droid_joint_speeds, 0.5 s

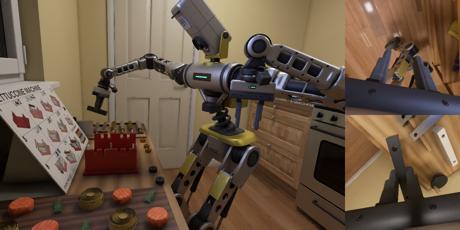R joints -24 105 7 92 -76 56 -131, 437 -509 95, 29 1 -96, 68 70 21, 15. L joints 120 100 -91 142 -70 111 -94, 220 340 197, 0 0 -100, 64 -77 0, 40. Torso joints 339. Base. Camera 709 703 341, -53 -82 -22, -84 54 5

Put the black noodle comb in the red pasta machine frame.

[0.87, 0.09, -0.94, 0.58, -0.60, -0.69, 1.72, 1.00, 0.00, 0.00, 0.00, 0.00, 0.00, 0.00, 0.00, 0.64, 0.000, 0.000, 0.000, 0.000]
